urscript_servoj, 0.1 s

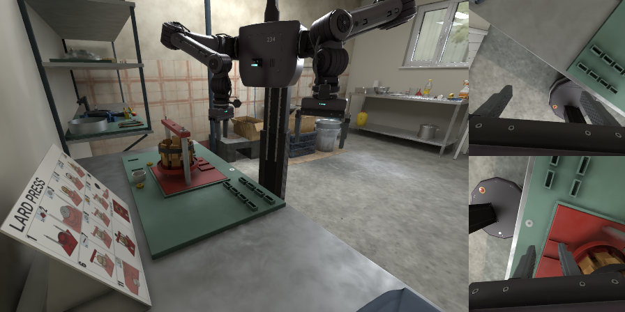R joints 99 24 -116 112 -66 -1 -86, 390 -72 196, 0 0 -100, 99 -14 0, 36. L joints 112 53 -124 93 -73 12 128, 505 330 265, 0 0 -100, 0 -100 0, 110. Torso joints 862. Base. Camera 1145 410 451, -81 -45 -36, -49 87 0
servoj([1.7261, 0.4223, -2.0295, 1.9620, -1.1546, -0.0233, -1.4964]) # right
rq_move(172) # right
servoj([1.9570, 0.9320, -2.1622, 1.6285, -1.2802, 0.2103, 2.2304]) # left
rq_move(0) # left
set_torso([0.862])
set_base([0.000, 0.000, 0.0000])

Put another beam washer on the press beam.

servoj([1.5925, 0.3734, -2.0791, 1.9489, -1.0889, -0.1621, -1.3995]) # right
set_base([0.000, 0.000, -0.0003])
